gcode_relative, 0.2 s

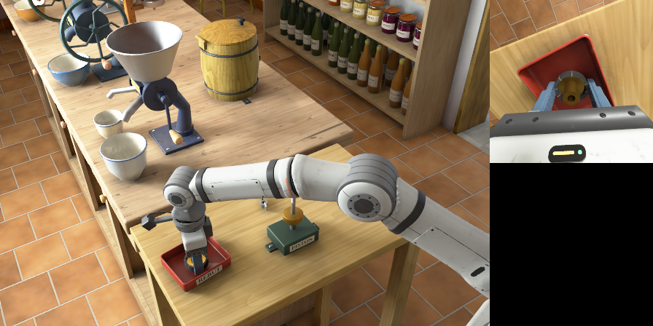R 688 320 18, 0 0 -100, 88 -48 0, 54. Camera 14 772 946, 57 -53 -63, -70 -71 -4

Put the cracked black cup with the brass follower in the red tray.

G91 G1 X0.4 Y-0.2 Z-0.5 A0.0 B0.0 C0.0 S69.7
